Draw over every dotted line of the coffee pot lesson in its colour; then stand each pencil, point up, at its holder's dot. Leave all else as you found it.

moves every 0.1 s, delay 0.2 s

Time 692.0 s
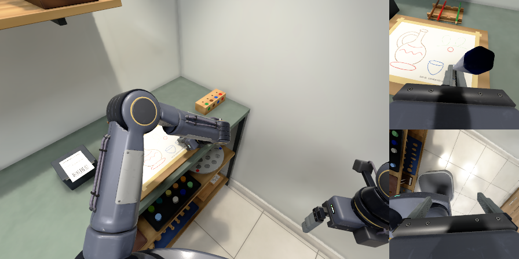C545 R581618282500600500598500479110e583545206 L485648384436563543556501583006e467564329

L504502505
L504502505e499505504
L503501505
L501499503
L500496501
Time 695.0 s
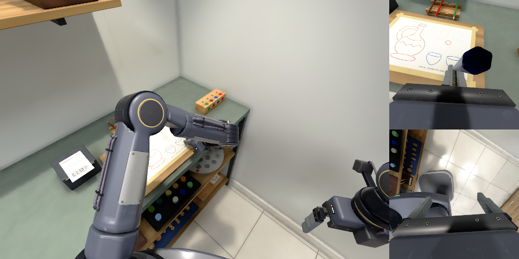C545 R581618282500600500598500479110e582545205 L492648381437563544557499582006e471565328

hold
L498502497
hold
L498501498
L498498498
L499494499
L499490500499503498500
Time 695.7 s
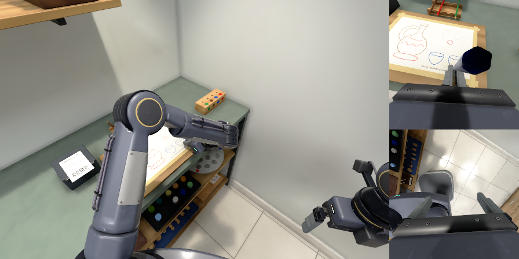C545 R581618282500600500598500479110e582545205 L491648379437564544557499582006e470564328

L498489501497507497500
L495488502495512495500
L492488504494515493500e465485490
L488487505492517492500
L484488506491519492500
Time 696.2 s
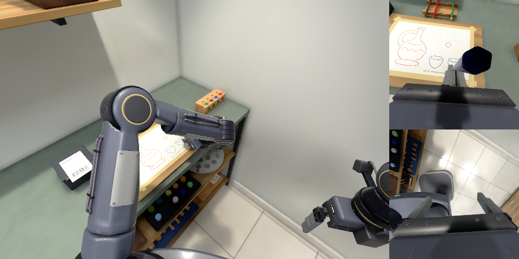C545 R581618282500600500598500479110e582545205 L490644380444569547565501576006e464560325

L482490506490521493500
L481493506490520494500
L484495505491517495500
L487497503491515496500
L490498502494511498500
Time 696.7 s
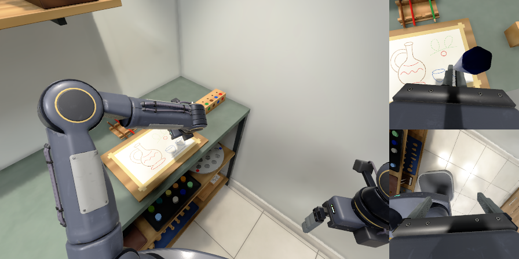C545 R581618282500600500598500479110e583545205 L482638383472583549587501548006e442552316

L493499501497507499500
hold
L498499499499501500500
hold
hold
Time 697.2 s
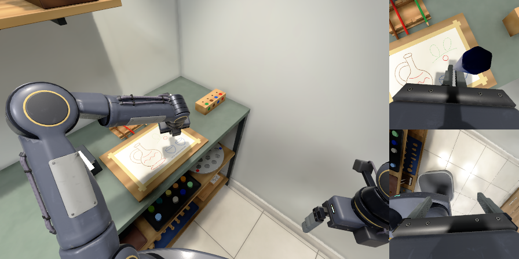C545 R581618282500600500598500479110e583545206 L478638385484588544595501532006e434552312

L495498502499502500500
L490496505497506499500
L489496506493511498500
L489497505490516498500
L487498506489519499500
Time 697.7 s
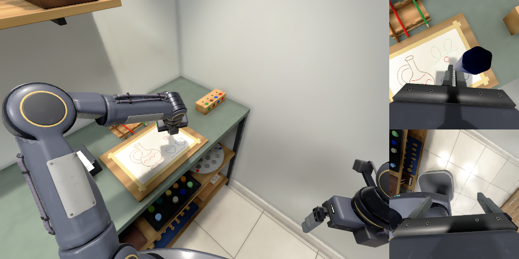C545 R581618282500600500598500479110e583545206 L475637386486589542596502528006e432552312

L484497508487521500500e482516509
L482497508487522501500e485519513
L479498509487523502500e489520515
L478499509487522503500
L477499510487522505500
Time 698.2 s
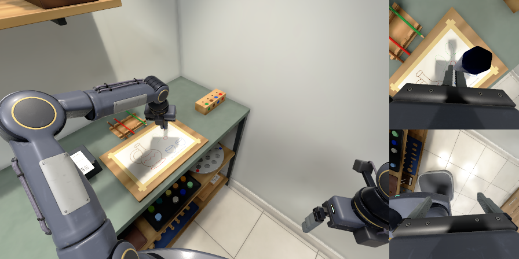C545 R581618282500600500598500479110e583545205 L468636390499597524600503492006e424559315

L476499511487523506500
L475499511488522507500
L473499512489522508500
L473499512490522509500
L472500513491522510500
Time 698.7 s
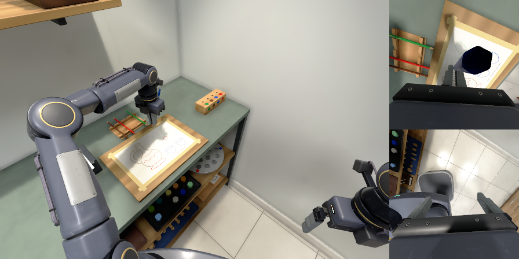C545 R581618282500600500598500479110e583545205 L455635396496600500587504451006e425570325

L473500513491522510500
L472500513492522511500
L472501513493523512500
L472501511494522513500
L472501511495522513500
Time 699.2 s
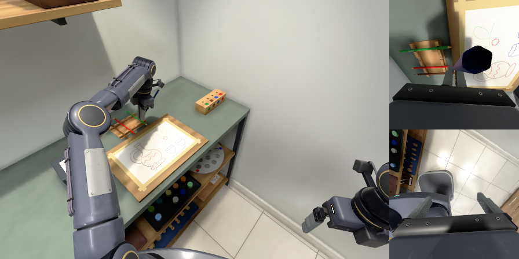C545 R581618282500600500598500479110e583545205 L440636404475596488559505419006e434580335

L473502514497522513500
L474502517498522514500
L476503519498522514500e498505501
L477503519499522514500e493503499
L478504517501522513500
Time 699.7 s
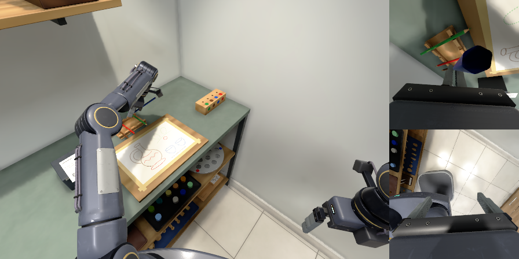C545 R581618282500600500598500479110e583545205 L425637412449586496520507402006e438583338

L481503515502522513500
L482503513504521513500
L485504512505522513500
L487505512505522513500
L489505511506522512500
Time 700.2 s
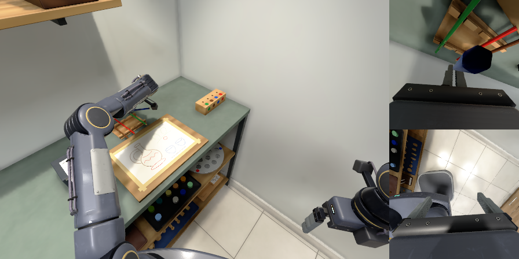C545 R581618282500600500598500479110e583545205 L414639421432570522477508403006e433580335

L493505508507519510500
L496505505506516508500
L498506503504511505500
L499506502502505502500
L499504501501502501500
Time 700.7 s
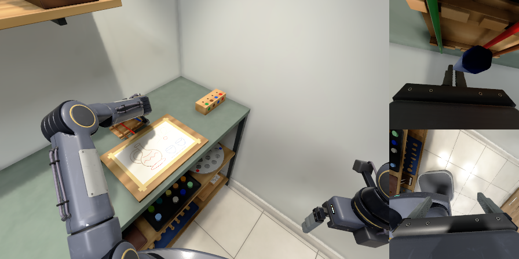C545 R581618282500600500598500479110e583545205 L409643427433551554441509420006e427575330

hold
hold
hold
hold
L501506499e498506502
L501513499e498510505
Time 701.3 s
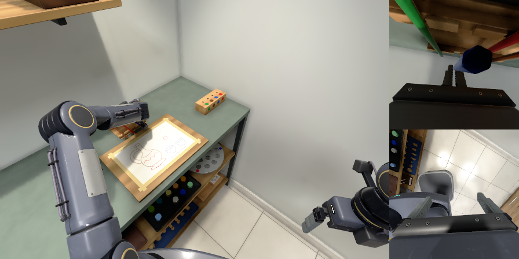C545 R581618282500600500598500479110e583545205 L408645428435548559437509423006e426575330

L500515499
L499510499
L500506499
L500503499500500500510
L500501499
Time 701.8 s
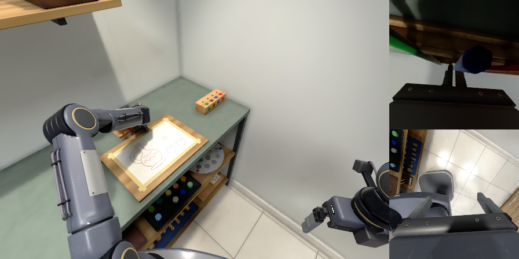C545 R581618282500600500598500479110e583545205 L408651428435548559437509423006e426578331

hold
hold
hold
hold
hold
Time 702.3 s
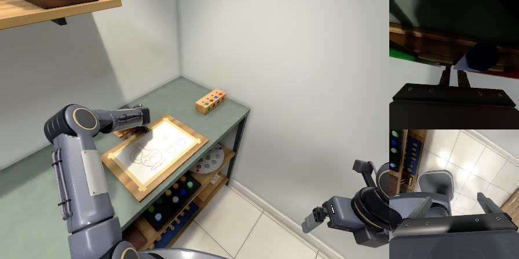C545 R581618282500600500598500479110e583545205 L408651428435548559437509423016e426579332

hold
L500490499
L500482499
L501483498498497499500
L500491496496492497500
L500495496495487494500
